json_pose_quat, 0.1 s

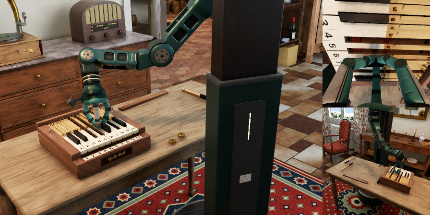R 82 483 100, 4 -5 -100, 100 -8 5, 12, tips 0 -13 151, 9 5 151, -16 9 153. Base. Camera -1139 588 680, 88 -25 -40, -29 -96 -3
{"arm": {"position": [0.082, 0.483, 0.100], "rotation": [0.034, 0.736, 0.676, -0.002], "gripper": 0.012, "thumb": [0.000, -0.013, 0.151], "index": [0.009, 0.005, 0.151], "middle": [-0.016, 0.009, 0.153]}, "base": [0.000, 0.000, 0.000]}

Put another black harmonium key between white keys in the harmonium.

{"arm": {"gripper": 0.017, "thumb": [0.000, -0.019, 0.152], "index": [0.015, 0.009, 0.152], "middle": [-0.016, 0.009, 0.152]}}
